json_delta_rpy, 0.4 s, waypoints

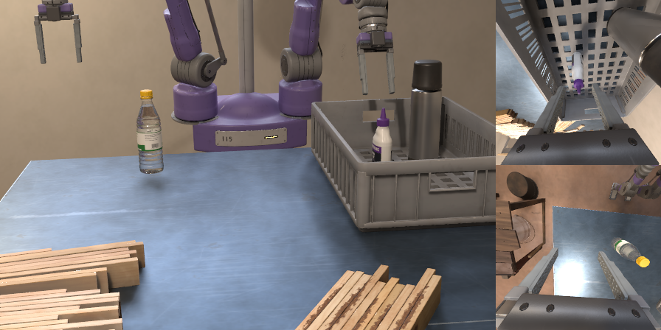R 391 -514 1100, 0 0 -100, 0 100 0, 80. L 574 271 1022, 42 0 -91, 0 100 0, 54. Camera 2208 -166 1357, -95 7 -30, 8 100 -3

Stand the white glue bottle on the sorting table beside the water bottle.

{"left": {"position": {"x": 47.3, "y": -1.8, "z": -105.8}, "rotation": {"roll": 0.0, "pitch": 0.0, "yaw": 0.1}}}
